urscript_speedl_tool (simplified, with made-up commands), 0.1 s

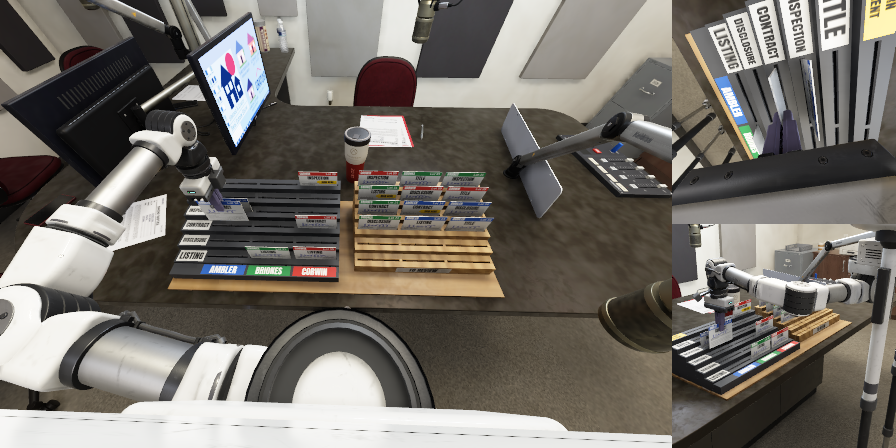R -322 460 419, 0 100 0, 2 0 100, 1. Base. Head 2 52. Camera 633, 0 79 61, 100 0 0

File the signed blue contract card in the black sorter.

speedl(in_tool([0.001, 0.000, 0.030, 0.01, -0.02, 0.00]), a=5)
rq_move(255)
set_base([0.000, 0.000, 0.00])
set_head([0.00, 0.00])
